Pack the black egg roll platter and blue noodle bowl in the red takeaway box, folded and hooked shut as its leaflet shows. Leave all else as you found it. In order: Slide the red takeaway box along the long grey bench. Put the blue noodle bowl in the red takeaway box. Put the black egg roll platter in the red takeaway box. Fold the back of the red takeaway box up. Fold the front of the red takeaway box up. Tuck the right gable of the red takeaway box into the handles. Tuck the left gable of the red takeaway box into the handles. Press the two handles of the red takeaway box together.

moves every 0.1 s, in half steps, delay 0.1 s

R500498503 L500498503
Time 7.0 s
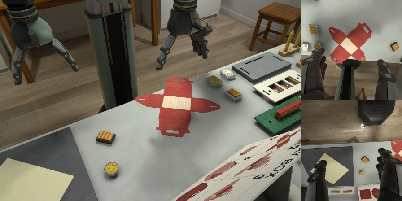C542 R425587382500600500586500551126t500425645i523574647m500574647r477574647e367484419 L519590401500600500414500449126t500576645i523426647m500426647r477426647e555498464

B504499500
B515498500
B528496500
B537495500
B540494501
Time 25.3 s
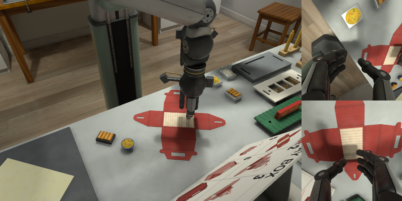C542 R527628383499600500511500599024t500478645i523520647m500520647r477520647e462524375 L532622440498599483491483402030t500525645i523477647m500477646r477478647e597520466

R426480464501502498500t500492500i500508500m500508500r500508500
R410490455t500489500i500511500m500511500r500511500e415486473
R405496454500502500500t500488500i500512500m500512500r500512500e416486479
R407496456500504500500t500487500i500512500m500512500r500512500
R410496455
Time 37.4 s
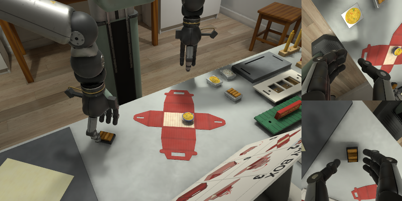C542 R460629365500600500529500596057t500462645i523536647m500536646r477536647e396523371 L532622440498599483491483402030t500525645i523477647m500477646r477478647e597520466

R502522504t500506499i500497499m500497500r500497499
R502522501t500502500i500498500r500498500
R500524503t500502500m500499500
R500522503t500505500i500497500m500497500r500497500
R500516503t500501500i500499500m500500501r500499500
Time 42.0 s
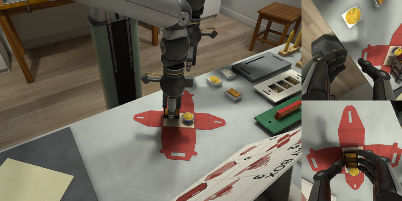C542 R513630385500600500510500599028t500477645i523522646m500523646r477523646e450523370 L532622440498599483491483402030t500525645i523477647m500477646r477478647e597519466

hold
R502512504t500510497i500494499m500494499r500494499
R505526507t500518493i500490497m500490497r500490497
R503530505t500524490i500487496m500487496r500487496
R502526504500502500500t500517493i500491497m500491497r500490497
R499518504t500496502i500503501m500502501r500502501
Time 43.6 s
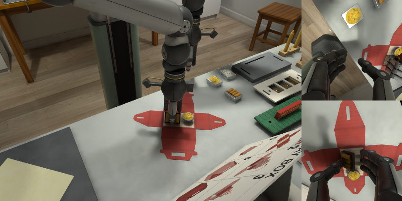C542 R514635386500600499512501599043t500468644i523529646m500529646r477529646e453527371 L532622441498599483491483402030t500525645i523477647m500477646r477478647e597520467

R499494502t500504500 L496498499
R497472503t500510499 L486504486
R498456499t500499499i500498500m500498500r500499500 L477510465
R500454472503500500500t500499499i500495500m500495500r500495500 L466516440
R501462443508500499500t500501499 L460522427e458514444
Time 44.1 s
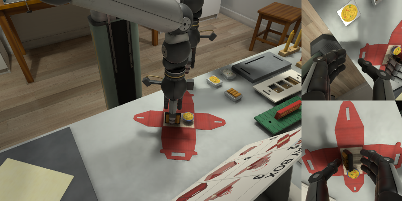C542 R514631385500600500511500599049t500462645i523529646m500529646r477530646e450524370 L529624435498599483491483402030t500525645i523477647m500477646r477477647e593521459

R501478418511500499500t500507499i500495500m500495500 L466534440e465522455
R503490400514500499500t500510500m500496500r500496500 L478546464e476534469
R504494396514500499500t500512500 L492546485
R506496400514500499500t500503500i500498500 L498538499
R504512417511500499500t500512497i500492498m500493498r500492498 L500532503
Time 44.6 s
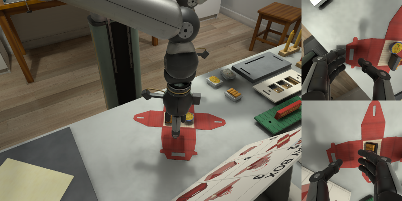C542 R515626363501599511511489599037t500469645i523524646m500523646r477524646e448523370 L523633423499599484491484402030t500525645i523477647m500477646r477477647e586527452

R503528440507500498500t500501500i500499500m500500501r500499500 L500526503
R501538467503500500500t500502500m500501500r500501500 L500514503
R501540490t500508499i500498500m500498500r500498500 Lm500500501
R499536502t500501501i500502501m500502500r500502501 Li500499501m500499501r500498501
R499528502 Lr500497501
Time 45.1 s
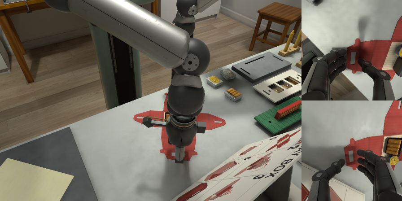C542 R516634349502598518511482598029t500475644i523521646m500522646r477521646e456531372 L523638423498599483491483402029t500525645i523478646m500478646r477479646e586531451

R499514502 Lm500498502
Li500498502r500496502
Rt500497501i500501500
Li500497502r500496502
Rt500496501 Lm500497502r500495502
hold
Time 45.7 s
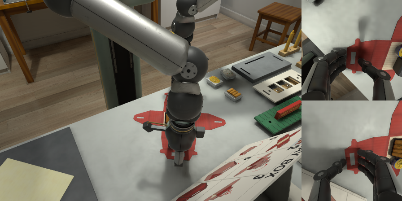C542 R516637349502599517511483598028t500478644i523523647m500523646r477522647e457533372 L523637423499599484491483402029t500525645i523478647m500478647r477479646e586531451

Rt500495502 Li500496501
Lr500495501
R499500502t500494502 Lm500497501r500494501
R499482504
R497466513503500500500e493474496 Lm500497501
R491472539508500499500t500499500 Li500496501
R486488567513500497500t500502499
R485500576514500499500
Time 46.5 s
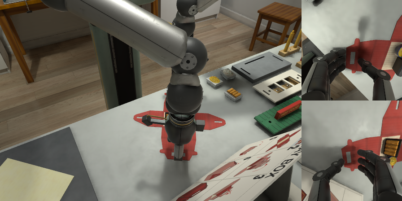C542 R515633355502598520511479597033t500473646i523523647m500523646r477522647e451529370 L523637423498599484491483402030t500525645i523477647m500477646r477477646e586531451

R488506573514500499500
R492506559 Lr500494502
R498502540506500500500t500501500
R501502530
R502500525
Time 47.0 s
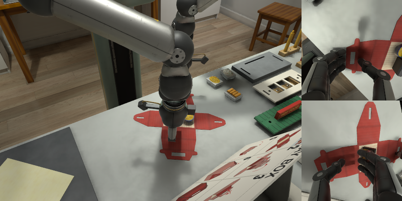C542 R513634369503596528510472595031t500475645i523523647m500523646r477523647e446531369 L523637423498599483491483402030t500525645i523477647m500477646r477477646e586531451

R500498521
R500498516 Lm500497502
R500500513
R501500511
R501500514
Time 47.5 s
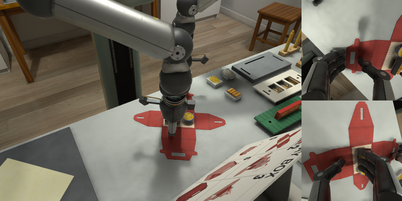C542 R513634375503596529511471595030t500475645i523523647m500523646r477523647e446531368 L523637423498599483491483402030t500525645i523477647m500477647r477477647e586531451

R501498508
R497490487
R498482462497500500500
R502484436494500500500
R507488420490500502500
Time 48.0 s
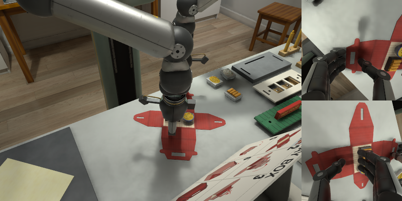C542 R513632372503596528510472595030t500475645i523523647m500523646r477523647e446530369 L523637423498599483491483402030t500525645i523477647m500477647r477477647e586531451

R511492412486500501500e542484515
R514498415486500501500e547492513 Li500497501
R510514438489500501500
R504530467
R500534487497500500500
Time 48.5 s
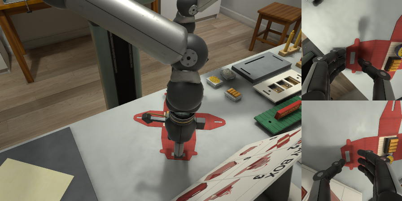C542 R516632350502598519511481598030t500475645i523523647m500523646r477523647e455529372 L523637423498599483491483402030t500525645i523477647m500477647r477477647e586531451

R500526497
R500514503 Lm500498501
hold
R499506504500500500500 Li500498501r500494501
hold
